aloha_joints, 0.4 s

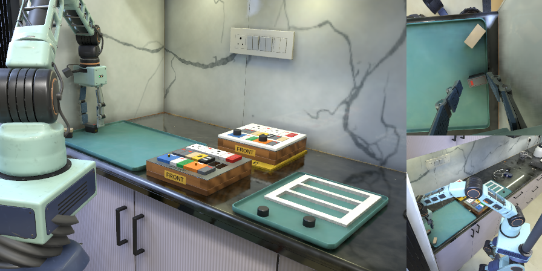R joints -20 46 -9 75 8 60 28, 612 144 49, 0 0 -100, 33 94 0, 61. Torso joints 333. Base. Camera -719 -489 421, 94 18 -28, 19 -98 3
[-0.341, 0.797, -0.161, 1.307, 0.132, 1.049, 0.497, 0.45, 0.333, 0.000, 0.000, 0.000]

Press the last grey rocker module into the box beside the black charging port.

[-0.341, 0.797, -0.161, 1.308, 0.132, 1.049, 0.497, 0.26, 0.333, 0.000, 0.000, 0.000]
